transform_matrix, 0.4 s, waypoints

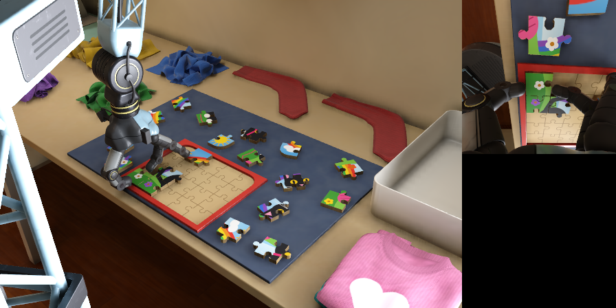R 515 -2 780, 2 -2 -100, 86 -51 3, 47, tips 0 -36 158, 30 124 158, 0 34 160, -30 123 158. Camera -423 -435 1520, 81 18 -56, 19 -98 -4
matrix: 0.514 0.857 0.020 0.515 0.858 -0.514 -0.015 -0.002 -0.002 0.025 -1.000 0.780; gripper: 0.047; thumb: 0.000 -0.036 0.158; index: 0.030 0.124 0.158; middle: 0.000 0.034 0.160; ring: -0.030 0.123 0.158

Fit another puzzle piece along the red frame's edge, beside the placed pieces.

matrix: 0.522 0.853 0.021 0.521 0.853 -0.522 -0.015 -0.005 -0.002 0.026 -1.000 0.801; gripper: 0.048; thumb: 0.000 -0.037 0.158; middle: 0.000 0.035 0.161; ring: -0.030 0.124 0.157
